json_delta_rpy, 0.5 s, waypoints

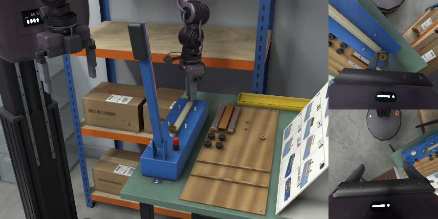R 267 -32 325, 0 0 -100, 0 100 0, 110. L 201 459 93, 0 0 -100, -91 41 0, 29. Base. Camera 1037 -448 676, -65 60 -46, 69 72 -3

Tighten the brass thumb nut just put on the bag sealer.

{"right": {"position": {"x": 0.3, "y": 0.1, "z": 0.0}}, "left": {"position": {"x": -0.1, "y": 0.5, "z": 0.0}, "rotation": {"roll": -0.1, "pitch": 0.2, "yaw": -10.2}, "grip": 0.12}}
